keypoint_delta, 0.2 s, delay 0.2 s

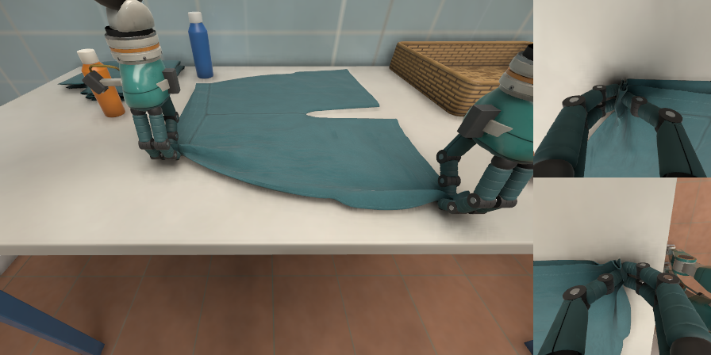R 257 231 215, 1 100 0, 1 0 -100, 0, tips 0 -7 142, 12 8 145, -12 7 145. L -170 230 331, -1 100 1, -1 -1 100, 1, tips 0 8 142, 12 -10 145, -12 -11 145. Base. Head 0 42. Camera 246, 0 67 74, 100 0 0

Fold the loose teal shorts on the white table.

R500463495500500501500500501t500519490i500484493m500484492 L499482486499499494499499503t500483491i500517492m500516493
